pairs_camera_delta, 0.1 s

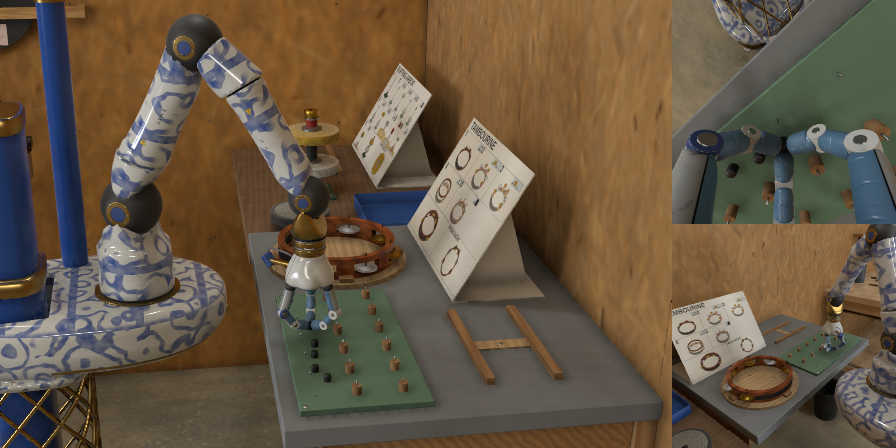R -47 188 1810, 0 94 35, 88 -17 45, 8, tips 0 -12 132, 11 6 132, -10 6 132. Base. Camera 1705, 0 -93 -36

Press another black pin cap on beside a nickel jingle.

position x=+1 y=-24 z=-5 rotation rx=+0.0 ry=+0.0 rz=+0.1 grip=-8 thumb thumb_x=+0 thumb_y=+4 thumb_z=-2 index index_x=-5 index_y=-3 index_z=-4 middle middle_x=+6 middle_y=-4 middle_z=-4 | base forward=+0 left=+0 turn_left=+0.0
